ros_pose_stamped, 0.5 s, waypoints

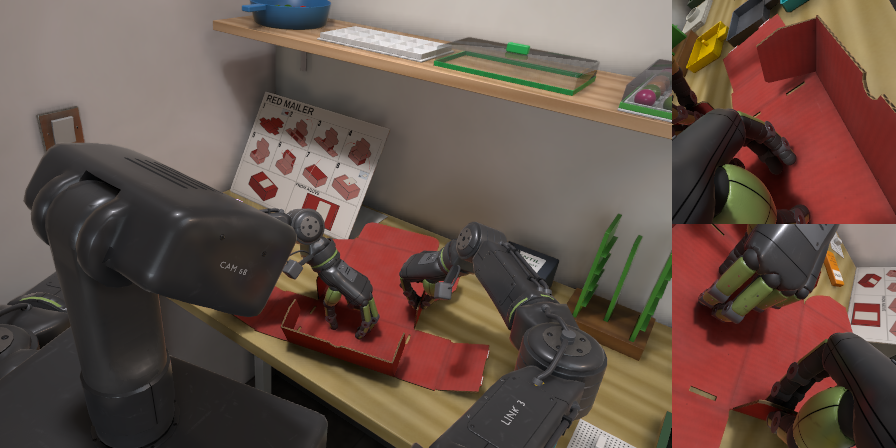R 656 -105 60, 25 -5 -97, 20 98 0, 0, tips 15 39 123, 23 49 125, 7 53 123, -10 42 57, -22 41 52. L 570 11 18, 0 1 -100, -10 100 1, 37, tips 15 -21 124, 24 -73 125, 6 -73 125, -10 -40 66, -21 -39 60. Base. Camera -199 -249 715, 81 31 -50, 39 -92 6
right_pose: {position: {x: 0.6556, y: -0.1052, z: 0.0598}, orientation: {x: 0.101, y: 0.987, z: -0.015, w: 0.128}}
right_gripper: {position: 0.0000}
right_thumb: {thumb_x: 0.0146, thumb_y: 0.0385, thumb_z: 0.1229}
right_index: {index_x: 0.0228, index_y: 0.0494, index_z: 0.1247}
right_middle: {middle_x: 0.0069, middle_y: 0.0525, middle_z: 0.1234}
right_ring: {ring_x: -0.0099, ring_y: 0.0415, ring_z: 0.0570}
right_little: {little_x: -0.0219, little_y: 0.0410, little_z: 0.0519}
left_pose: {position: {x: 0.5696, y: 0.0111, z: 0.0175}, orientation: {x: 0.050, y: -0.999, z: -0.003, w: 0.002}}
left_gripper: {position: 0.0366}
left_thumb: {thumb_x: 0.0154, thumb_y: -0.0212, thumb_z: 0.1245}
left_index: {index_x: 0.0238, index_y: -0.0729, index_z: 0.1254}
left_middle: {middle_x: 0.0064, middle_y: -0.0725, middle_z: 0.1252}
left_ring: {ring_x: -0.0095, ring_y: -0.0400, ring_z: 0.0665}
left_little: {little_x: -0.0212, little_y: -0.0390, little_z: 0.0598}
base: {forward: 0.0000, left: 0.0000, turn_left: 0.000}

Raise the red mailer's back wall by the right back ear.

right_pose: {position: {x: 0.6202, y: -0.1048, z: 0.0624}, orientation: {x: 0.102, y: 0.977, z: -0.021, w: 0.184}}
right_thumb: {thumb_x: 0.0206, thumb_y: 0.0695, thumb_z: 0.1069}
right_index: {index_x: 0.0192, index_y: 0.0346, index_z: 0.1169}
right_middle: {middle_x: 0.0045, middle_y: 0.0377, middle_z: 0.1148}
right_ring: {ring_x: -0.0100, ring_y: 0.0421, ring_z: 0.0565}
right_little: {little_x: -0.0218, little_y: 0.0418, little_z: 0.0511}
left_pose: {position: {x: 0.5681, y: 0.0156, z: -0.0014}, orientation: {x: 0.050, y: -0.999, z: -0.022, w: 0.002}}
left_gripper: {position: 0.0405}
left_thumb: {thumb_x: 0.0143, thumb_y: -0.0203, thumb_z: 0.1245}
left_index: {index_x: 0.0238, index_y: -0.0779, index_z: 0.1265}
left_middle: {middle_x: 0.0065, middle_y: -0.0738, middle_z: 0.1258}
left_ring: {ring_x: -0.0095, ring_y: -0.0400, ring_z: 0.0666}
left_little: {little_x: -0.0210, little_y: -0.0391, little_z: 0.0599}
base: {forward: -0.0001, left: 0.0000, turn_left: 0.000}
